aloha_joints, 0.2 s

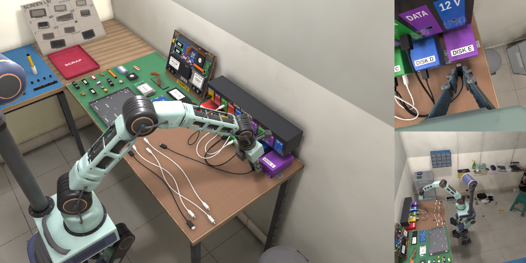R joints 20 38 0 81 10 43 -26, 665 -193 52, 35 0 -94, 1 -100 0, 16. Torso joints 235. Base. Camera -32 -771 1082, 42 59 -69, 80 -59 -1
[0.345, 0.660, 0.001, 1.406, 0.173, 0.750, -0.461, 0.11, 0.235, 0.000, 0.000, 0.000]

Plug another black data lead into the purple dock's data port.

[0.342, 0.671, -0.001, 1.385, 0.171, 0.759, -0.456, 0.00, 0.235, 0.000, 0.000, 0.000]
